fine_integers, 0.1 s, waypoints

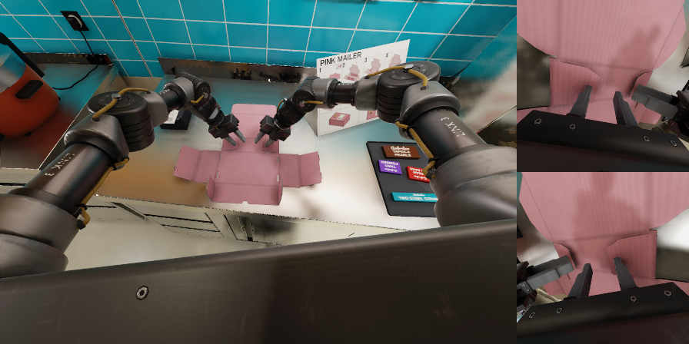R 614 -78 35, 8 49 -87, -13 -86 -50, 40. L 631 21 35, -8 -49 -87, -14 -85 50, 40. Base. Camera 113 -7 654, 50 -5 -86, -11 -99 0
61398,-7817,3495,-26141,2001,-634,3993,63103,2102,3485,26095,-2129,-535,3981,0,0,0

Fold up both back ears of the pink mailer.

61504,-8033,4473,-26140,2019,-579,4042,63242,2273,4461,26086,-2112,-580,4030,13,1,0
